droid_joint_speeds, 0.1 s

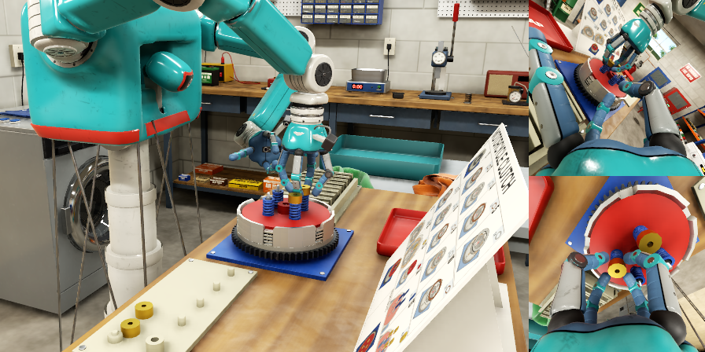R joints 102 45 -114 93 -71 56 64, 481 -186 959, 0 -1 -100, -99 11 0, 33, tips 0 -23 123, 21 0 123, 0 23 123, -23 0 123. L joints 84 25 -127 113 -55 -72 -39, 388 -43 979, 52 -85 1, 0 2 100, 12, tips 0 13 123, 96 0 109, 0 -13 123, -93 0 111. Torso joints 508. Base. Camera 657 -1074 1242, -26 92 -28, 96 28 2

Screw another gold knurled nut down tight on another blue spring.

[-0.12, 0.04, 0.22, 0.04, -0.21, 0.17, -1.84, 0.73, 0.000, 0.000, 0.000, 0.000, 0.000, 0.000, 0.000, 0.000, 0.000, 0.000, 0.000, 0.000, 0.00, 0.02, -0.01, 0.03, -0.02, -0.02, -0.01, 0.90, 0.000, 0.000, 0.000, 0.000, 0.000, 0.000, 0.000, 0.000, 0.000, 0.000, 0.000, 0.000, 0.000, 0.000, 0.000, 0.00]
